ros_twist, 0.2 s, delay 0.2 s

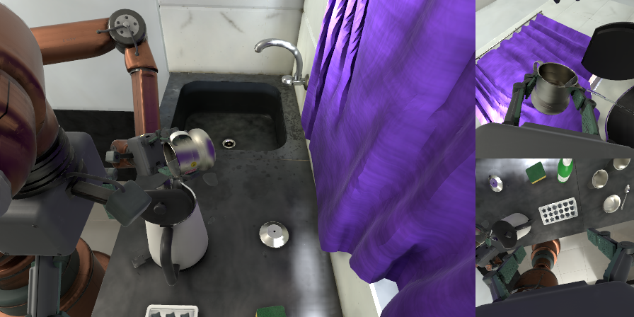R 575 -318 406, 0 0 -100, 0 -100 0, 138. L 627 -30 314, 71 -50 50, 25 -48 -84, 75. Camera 735 -478 766, 1 70 -71, 100 1 2

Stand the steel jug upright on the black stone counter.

right_twist: {linear: {x: 0.000, y: 0.000, z: 0.000}, angular: {x: 0.00, y: 0.00, z: 0.00}}
right_gripper: {position: 0.138}
left_twist: {linear: {x: 0.018, y: 0.015, z: 0.008}, angular: {x: -0.32, y: 0.49, z: 0.00}}
left_gripper: {position: 0.065}
